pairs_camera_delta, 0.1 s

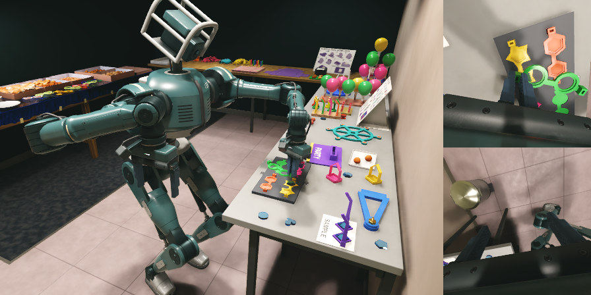R -169 104 792, -1 91 42, -90 -19 39, 100. L 260 92 1112, 0 91 42, -57 -34 75, 9. Base. Camera 1349, 1 -91 -42

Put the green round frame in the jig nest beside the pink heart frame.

R: position x=+0 y=+0 z=+0 rotation rx=+0.0 ry=+0.0 rz=-0.1 | L: position x=-7 y=-15 z=+38 rotation rx=-0.1 ry=+19.5 rz=+9.1 grip=-9 | base forward=+0 left=+0 turn_left=+0.0
